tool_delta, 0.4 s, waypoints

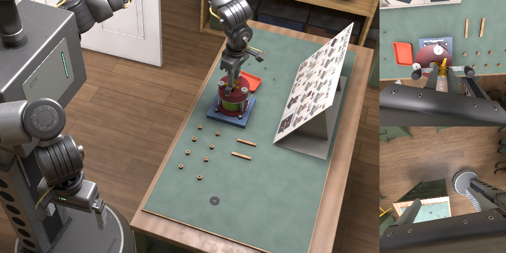R -232 961 569, 0 100 0, -96 0 27, 110. L 170 1218 1271, 1 100 0, -61 0 -79, 22. Base. Camera 1418, 1 76 65, 100 -2 0

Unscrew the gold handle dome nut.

R499500499 L498499500500499404511 B500500500
